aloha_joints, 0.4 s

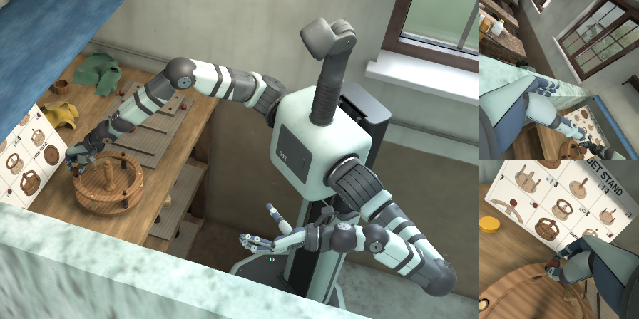R joints 121 16 -7 78 16 -5 36, 624 -427 117, 16 11 -98, 56 -83 0, 7, tips 13 26 104, 14 53 106, 5 38 53, -8 36 47. L joints 151 104 64 141 36 1 33, 422 217 445, 34 -93 10, -92 -31 25, 81, tips 13 10 103, 18 -89 104, 3 -89 105, -11 -90 102. Torso joints 757. Base. Camera 1026 869 1553, -44 -54 -72, -83 55 9
[2.632, 1.807, 1.122, 2.469, 0.631, 0.009, 0.577, 1.00, 0.013, 0.010, 0.103, 0.018, -0.089, 0.104, 0.003, -0.089, 0.105, -0.011, -0.090, 0.102, 2.107, 0.275, -0.126, 1.368, 0.283, -0.079, 0.622, 0.09, 0.013, 0.026, 0.104, 0.014, 0.053, 0.106, 0.005, 0.038, 0.053, -0.008, 0.036, 0.047, 0.757, 0.000, 0.000, 0.000]

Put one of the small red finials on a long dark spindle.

[2.632, 1.807, 1.122, 2.469, 0.630, 0.010, 0.576, 1.00, 0.013, 0.010, 0.103, 0.018, -0.089, 0.104, 0.003, -0.089, 0.105, -0.011, -0.090, 0.102, 2.085, 0.281, -0.125, 1.350, 0.277, -0.074, 0.621, 0.00, 0.014, 0.036, 0.101, 0.015, 0.042, 0.102, 0.005, 0.038, 0.053, -0.008, 0.036, 0.047, 0.757, 0.000, 0.000, 0.000]
